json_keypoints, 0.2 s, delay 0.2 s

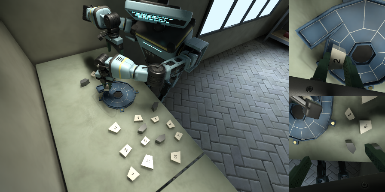R 371 -147 229, 1 0 -100, 0 -100 0, 110. L 524 -72 77, 0 -1 -100, -47 88 -1, 28. Base. Camera 859 489 768, -51 -37 -78, -66 75 8
{"right": {"points": [370.7, -147.0, 349.2, 371.5, -81.6, 229.5, 371.5, -211.6, 229.0]}, "left": {"points": [524.2, -70.4, 196.7, 512.8, -50.4, 76.5, 535.2, -92.8, 76.8]}, "base": [0.0, 0.0, 0.000]}

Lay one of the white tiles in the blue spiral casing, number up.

{"right": {"points": [370.5, -146.5, 349.7, 371.3, -81.0, 230.0, 371.3, -211.0, 229.5]}, "left": {"points": [526.0, -77.1, 193.9, 520.7, -69.2, 73.8, 530.3, -87.2, 73.9]}, "base": [-0.2, -0.2, 0.000]}
